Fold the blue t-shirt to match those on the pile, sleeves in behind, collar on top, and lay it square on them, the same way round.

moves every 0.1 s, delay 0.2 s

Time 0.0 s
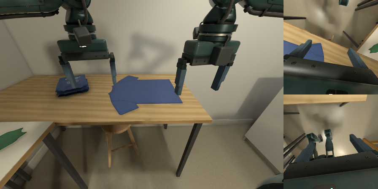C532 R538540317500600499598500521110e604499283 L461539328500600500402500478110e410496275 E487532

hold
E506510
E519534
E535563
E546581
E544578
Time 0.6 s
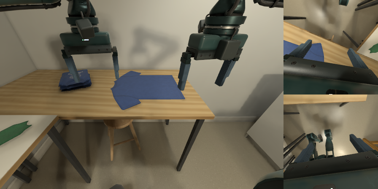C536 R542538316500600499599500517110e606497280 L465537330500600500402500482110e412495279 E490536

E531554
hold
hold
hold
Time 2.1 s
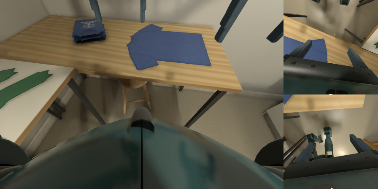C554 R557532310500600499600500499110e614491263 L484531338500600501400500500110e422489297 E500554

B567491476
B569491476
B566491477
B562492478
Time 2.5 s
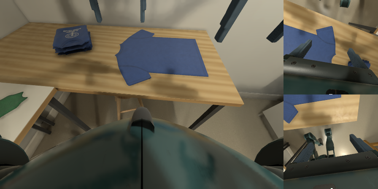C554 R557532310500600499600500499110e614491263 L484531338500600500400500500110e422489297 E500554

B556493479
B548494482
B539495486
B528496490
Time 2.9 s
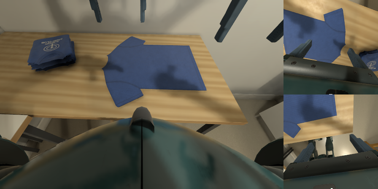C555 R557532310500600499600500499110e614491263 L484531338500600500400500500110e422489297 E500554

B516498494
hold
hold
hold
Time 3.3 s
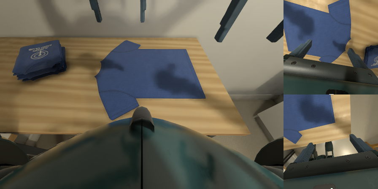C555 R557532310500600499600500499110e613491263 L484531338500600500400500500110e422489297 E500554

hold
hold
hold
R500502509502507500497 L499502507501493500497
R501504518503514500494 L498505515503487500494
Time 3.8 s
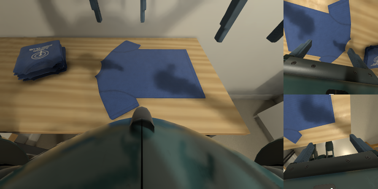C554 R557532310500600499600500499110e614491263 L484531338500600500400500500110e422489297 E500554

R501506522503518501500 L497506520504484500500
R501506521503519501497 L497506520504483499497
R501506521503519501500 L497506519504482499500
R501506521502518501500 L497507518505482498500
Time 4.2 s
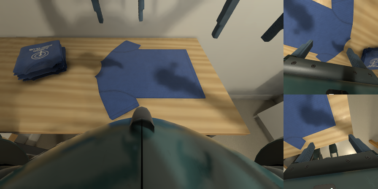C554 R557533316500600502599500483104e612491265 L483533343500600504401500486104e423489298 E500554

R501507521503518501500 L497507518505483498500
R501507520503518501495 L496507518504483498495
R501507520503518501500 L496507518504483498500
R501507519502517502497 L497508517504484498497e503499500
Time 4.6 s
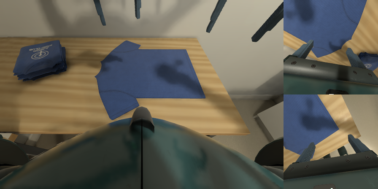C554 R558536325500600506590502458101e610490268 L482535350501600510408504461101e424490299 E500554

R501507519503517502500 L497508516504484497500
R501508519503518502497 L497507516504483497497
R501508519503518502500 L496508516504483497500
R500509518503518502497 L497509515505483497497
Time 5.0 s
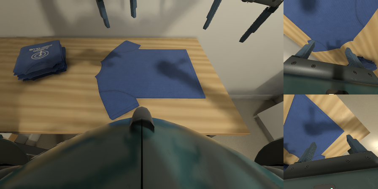C554 R558539333500600509577506436093e608490271 L481538358501599515420510441093e425490299 E500554

R501509518503518502500e498507510 L497509515505483496500
R500509517503518503497e500510512 L498510515504483496497
R501509517502517503500e499508510 L499510515504484496500
R500509517503517503497 L499510515504484495497
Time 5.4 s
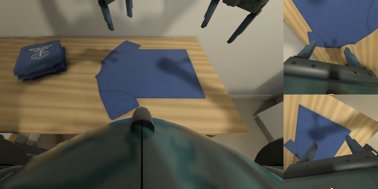C554 R558543341500599514554511417084e606492276 L479542365502597523440519422084e425492300 E500554

R499510518503518503500 L499510515504484495500
R499510518503518503500 L499510515504483495500
R499510518503518503500 L501511515504483494500
R499510517503518504495 L501511515504484494495
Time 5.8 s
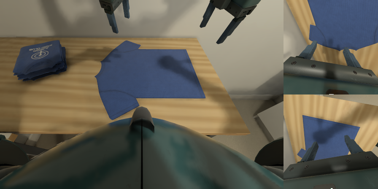C554 R558546348500599517534516407081e605493279 L479546370502596527459526413081e426493301 E500554

R498510517503517504500 L501511515504484494500
R498511518502517504497 L502510515504484494497
R498511518502517504500 L502510515504484493500
R498510518503518504497e495508511 L502511516503484493497
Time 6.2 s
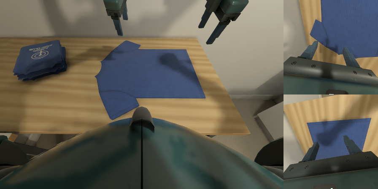C554 R558551355500598521508521403076e602494283 L479551377503594533483533407076e427495303 E500554

R498510518503518504500 L503511517503484493500e509505504
R497511518503517505497 L504510517504485493497
R497510518503517505500 L502510517504485492500
R497511518503517505497e493508511 L502511517504485492500
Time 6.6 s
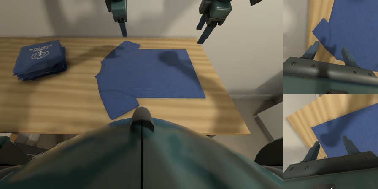C554 R557555362500597524482524404070e600496287 L480555383504592538508538408070e430498305 E500554

R497511520503517505500e493509512 L500511518504484492500
R498512520503517505500 L499512518503485492495
R499512519503517505500 L498512518503485491500
R500513518503517505495 L498513517503485491497
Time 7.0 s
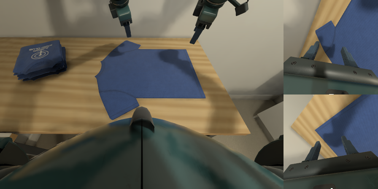C554 R556560370500596528458525413064e597499292 L481560390505590544532540414067e433501307 E500554

R501512518503517506500e495511509 L498513517504485491500
R502513518503517506497e496515510 L498513516504485491497
R501514518503517506500e495514510 L498513516503485491500e501517506
R501514518503517506497 L498514517503486490497e500521508
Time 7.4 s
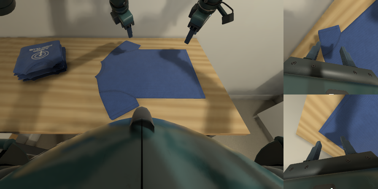C554 R556566379500595532433524429056e593504297 L480566399506586550558538427056e436507310 E500554

R501514517503517506500 L497515517503486490500e501519507
R502515517503517506500 L498514517503486490500
R502515517503517507500 L499514516503486489500
R502516517502516507495 L497516516503486489495
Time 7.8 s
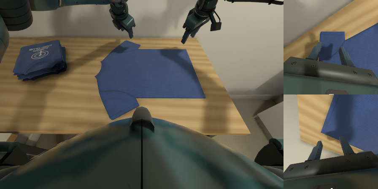C554 R556571385500594535418520446053e591507300 L479571405507584554574532441053e436513312 E500554

R501516516503516507500 L497516516503486489500
R501516516503516507497 L498516516503486489497
R502516516503516507500 L498516516503487489500
R502516516503517507497 L497516516503487488497
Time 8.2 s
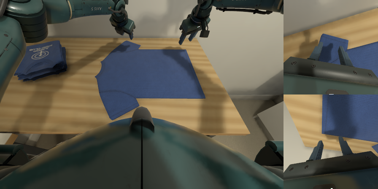C554 R557579393500592539405512471045e587513304 L478578412509580559590519461045e440522314 E500554

R502517516503517507500 L498517516502487488500
R501516515503515507500 L499515515502488489500
R501511510502509505500 L499510510502492493500
R500503503501503502500
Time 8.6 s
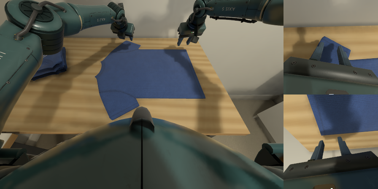C554 R558585400501591542400503495042e583519308 L477585419510576564598504479042e445531315 E500554

hold
L500500500500500500500
hold
hold
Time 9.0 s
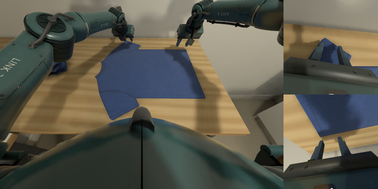C554 R558587401500590544400500501042e582520308 L477587421510575565599500484042e445533315 E500554

R499503501 L500503500
R498506501 L500506501
R497508502 L500508501
R497508502 L500507502
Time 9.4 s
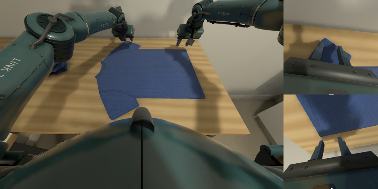C554 R558587401500590544400500501042e582520308 L477587421510575565599500484042e445533315 E500554

R497508501 L499507502
R497508501 L499508501
hold
R499501500 L500502500
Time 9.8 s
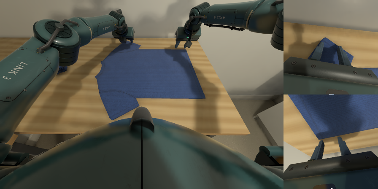C554 R557591402500590544400500501042e581522309 L477590421511575565599500484042e447536315 E500554

hold
hold
R500502500 L500501500
R500503500 L500503500
R500504500 L500504500
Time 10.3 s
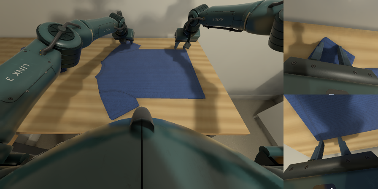C554 R556592402500590544400500500042e580523309 L477591421510575565599500484042e448537315 E500554

R500503500 L500504501
R500502500
hold
hold
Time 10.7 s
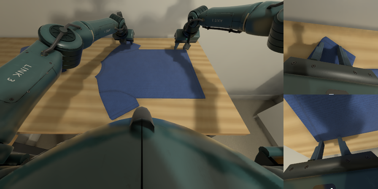C554 R556593402500590544400500501042e580524310 L477592422510575565599500484042e449538315 E500554

hold
R500502500
R500503500 L500503499500500500497
R500503500500500500497
hold
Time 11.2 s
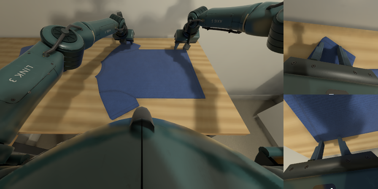C554 R556594402500590544400500500042e580524310 L477592422510575566599500484039e448538315 E500554

R499501501 L500503500499500500500
R499501501500500500496 L500503500499500500496
hold
R499501500500500500492 L500503499499500500492
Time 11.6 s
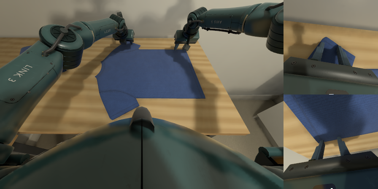C554 R556594402500590544400500500035e580524310 L477592422511575566599500484036e448538315 E500554

R498501500
R497501500499500500492 L500503500499500500492
R496501500
R496501501500501500492 L499503499500500500491
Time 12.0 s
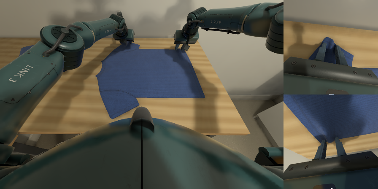C554 R555594402500590544400500500020e580524310 L477592422511575565599500484020e449539315 E500554

R496500500
R497500500500500500496 L499503500499500500496
R497501501
R497501501 L500503499499500500495
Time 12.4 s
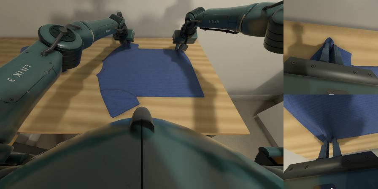C554 R554594402501590544400500501008e579524310 L477592422511575566599500484008e448538315 E500554

R497501500 L500503499500500500500
R497501500
hold
hold
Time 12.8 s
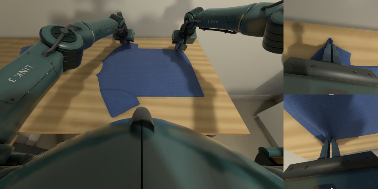C554 R553594402500590543400500501007e578524310 L477592422511575566599500484004e449539315 E500554

hold
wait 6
R500497499 L499494497
R500493497501500500500 L499485494500499500500
R501490495503500500500e511492496 L499479490501499500500
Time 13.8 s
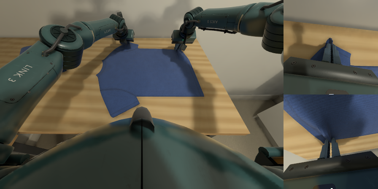C554 R552594402500590543400500501007e578524310 L477592421511575565599500484004e447537315 E500554

R500489494503500500500e513493494 L500478487501499500500e476471498
R500489494504500500500 L499479485501499500500e475475497
R500490493504500500500 L499480483502499500500e476476496
R501491491504500500500 L500482480502499500500e476478494
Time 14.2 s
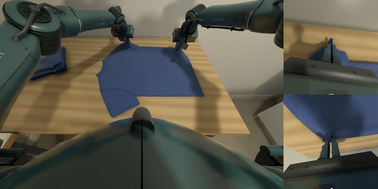C554 R552590400500589546400500501007e582521309 L477584417510574567599500485004e440528315 E500554

R501491489505500500500e515491491 L500483478502499499500e476478493
R500492488506500500500e518494490 L500484476503498499500e478477491
R500493487506500500500e518494490 L499485474503498500500e481477490
R500493487506500500500e518496490 L500488472503498500500e479485490
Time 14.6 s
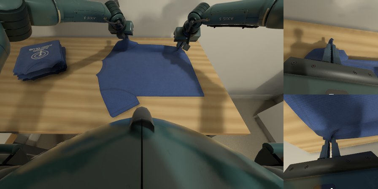C554 R553586396501585553400500501007e587517305 L477576409509572569599500487004e430518313 E500554

R500494487506500500500e518500489 L500490471503498499500e478489491
R500495486507500500500 L500492470503498499500
R501496485507500500500 L500492470503498500500
R501496485507500500500 L499495469503498500500
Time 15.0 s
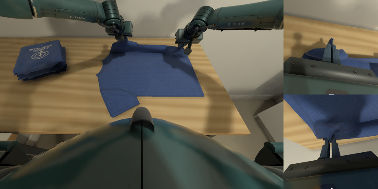C554 R553583391501580560400500501007e595515301 L476571397508568573599500490004e421511309 E500554

R500498485507500500500e516504490 L499498469503498500500
R500499485507500500500e518511490 L500500468503498500500
R501500485507500500500 L500501469504498500500
R501500486507500500500 L500504470504498500500
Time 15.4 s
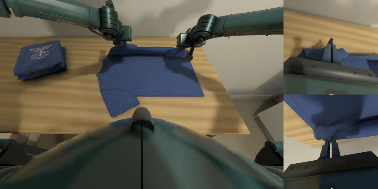C554 R553582384501573568400500501007e601515296 L476569384506564577600500492004e415507305 E500554

R500500487507500500500 L500505471503498500500e494497496
R500502487506500500500 L500507472503498500500e497499498
R501504487506500500500 L499509474503498500500e498500499
R501504488506500500500 L499511475502498500500e499506502
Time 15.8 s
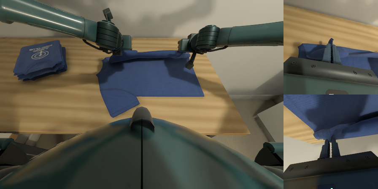C554 R553582378501566575400500501007e607519293 L476571371504560580600500495004e411505303 E500554

R501504489505500500500 L500512477502498500500e500506503
R500505491505500500500 L500513479502499500500e502507504
R500506491504500500500 L500515481502499500500e503508505
R500506492504500500500 L500516484502499500500e504510506
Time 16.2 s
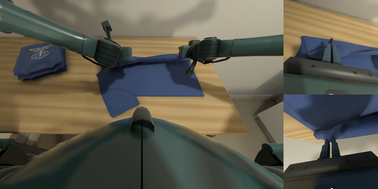C554 R553584373500559581400500501007e611523290 L476576360502556583600500497004e411507304 E500554

R500506494503500500500 L500517486e505511506
R501506495502500500500 L500517489501499500500e505511506
R501505497502500500500 L500516492e506512506
R500504498 L500510496e503507503
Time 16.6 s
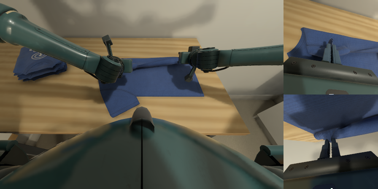C554 R553586370500555584400500501007e612526289 L476583354501554584600500499004e413512306 E500554

L499504499
R500500500
hold
L500500500
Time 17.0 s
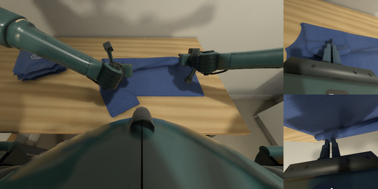C554 R553587370500554584400500501007e612526289 L476585353501554584600500499004e413513307 E500554

hold
R500500500499500500500 L500500501
R500501505495500500500 L500500508498500500500
R500501511490500499500 L500500517495500500500
R500501514488500499500 L500500523493500500500
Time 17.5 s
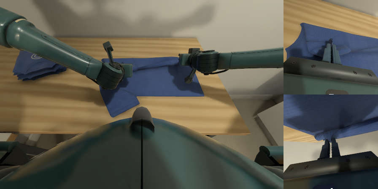C554 R553587370500556583400500500007e612526289 L476585354501555584600500499004e413513307 E500554

R500500514487500500500e487483509 L500500523493500500500e502494499
R501500513487501500500e487485509 L500500522494500500500
R500500513488500500500e486487509 L500500521494500500500
R500501512489500500500e486490509 L500500520494500500500
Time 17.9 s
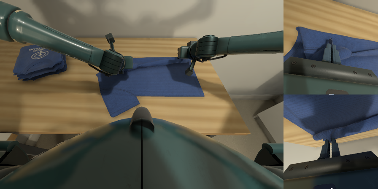C554 R553587376500569573400500501007e608521292 L476585363501562579600500499004e413512307 E500554

R500501512489500500500 L501500519495500500500
R500501512489500500500 L501501519495500500500
R499503512489500500500 L500504519494500500500
R499506512488500500500 L500506520494500500500
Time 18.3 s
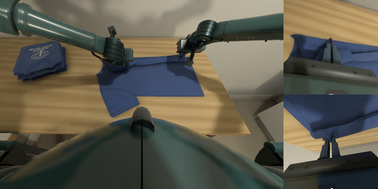C554 R553587381501579561400500501007e602517296 L476585371501568573600500499004e415511307 E500554

R499508512489500500500 L500508519495500500500
R499509511491500500500 L500509515496500500500
R499509508494500500500 L500509511497500500500
R500509505 L500508508e506503503
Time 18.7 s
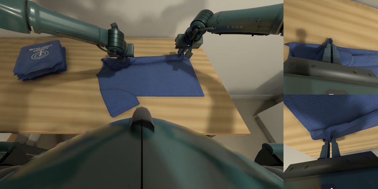C554 R553590386500588547400500501007e596518301 L476588379501574567600500499004e417513309 E500554

R500508503 L500508505
R500506502 L500505502
L499504500
hold
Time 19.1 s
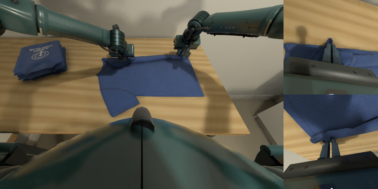C554 R553594388500590544400500500007e592521304 L476591382501575566600500499004e420515310 E500554

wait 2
R501498506 L499499503
R501495512 L499497505
R500496517 L499497507
R500498518 L500498506
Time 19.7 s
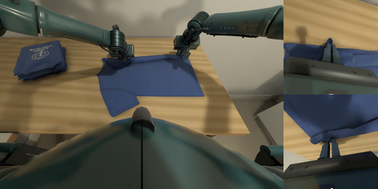C554 R553593389500590544400500500007e592522304 L476591382501575566600500499004e420515310 E500554

R500500519 L500500506
R500500519 L500501506
R500501517 L500500506
R500501515500501500500 L500501505
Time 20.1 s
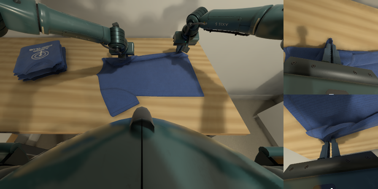C554 R553592396500590544400500500007e587524307 L476590385501575566600500499004e421516310 E500554

R500503510 L500503503
R500505507 L500505503500500500510
R502505504 L500503502500500500505
R502502502500500500507 L500502500500500500507
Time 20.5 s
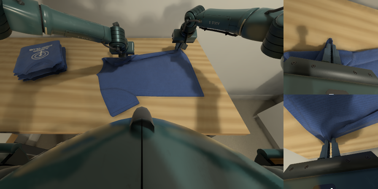C554 R553593402500590543400500501007e581528310 L476591387501575566600500499004e421517311 E500554

R503501500
R504501500500500500509 L500501500500500500511
R504501500
R503501500500500500507 L500500500500500500506
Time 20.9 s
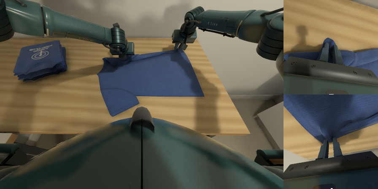C554 R554594403500590543400500501014e580529310 L476592387501575566600500499014e422517311 E500554

R503501500 L500500500
R503501500500500500507 L500500500500500500507
R503501500
R503501500500500500507 L501500500500500500507
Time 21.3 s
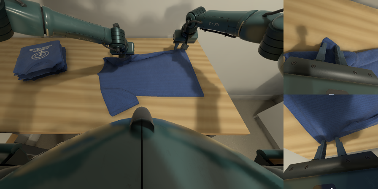C554 R555594403500590544400500501028e581529310 L476592387501575566600500499026e422517311 E500554

R504501500
R503501500
hold
hold
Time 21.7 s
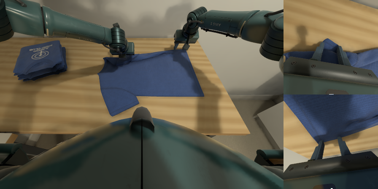C554 R556594403500590544400500501042e582529310 L476592387501575566600500499040e422517311 E500554

R501491500 L500490501
R501483500499499499500 L500481501499501501500
R499483500498494497500 L500482500497505504500
R498492500496489495500 L501492500494510508500
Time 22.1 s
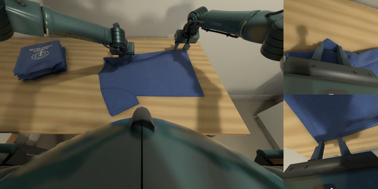C554 R557592403500590543400500501042e582527309 L476589387501575566600500499040e421515310 E500554

R499497500495486494500 L502498501493514510500
R500499499495485493500 L502498500493515510500e507495500
R500499498495485493500 L502498499492514510500
R500499497495485494500 L502498499492515510500
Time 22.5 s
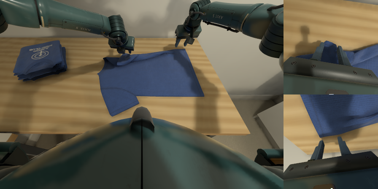C554 R556588403500592539401505488042e580527310 L477586387501579561599509486040e422514310 E500554

R500499497495485495500 L503499499492515509500
R501499496495485495500 L501499499493515509500
R502499495495485495500 L502499498493516508500
R503499495496485495497 L502499498493516508497
